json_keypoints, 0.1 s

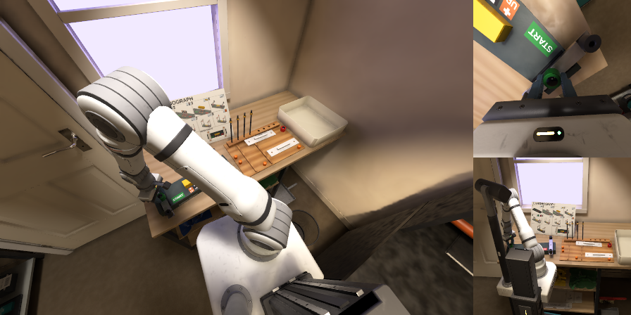R 390 336 82, 0 0 -100, -89 46 0, 34. Base. Head -23 54. Camera -8 122 776, 54 -23 -81, -39 -92 0
{"arm": {"points": [389.9, 335.6, 201.7, 414.2, 323.3, 81.8, 366.5, 347.8, 81.6]}, "base": [0.0, 0.0, 0.000], "head": [-0.400, 0.939]}

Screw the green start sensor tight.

{"arm": {"points": [389.6, 334.8, 203.6, 398.9, 330.2, 83.6, 381.1, 339.3, 83.5]}, "base": [0.2, 0.0, 0.000]}
